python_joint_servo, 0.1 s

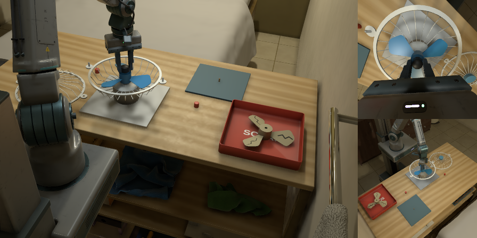R joints -29 25 -39 116 22 46 121, 499 -26 143, 1 0 -100, -59 81 -1, 29. Torso joints 499. Base. Camera -529 -448 816, 76 17 -63, 24 -97 4
arm.servo_j([-0.507, 0.438, -0.687, 2.018, 0.379, 0.806, 2.114])
arm.gripper.move(0.029)
torso.move(0.499)
base.move(0.000, 0.000, 0.000)

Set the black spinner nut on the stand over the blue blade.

arm.servo_j([-0.508, 0.440, -0.685, 2.021, 0.382, 0.801, 2.114])
arm.gripper.move(0.040)
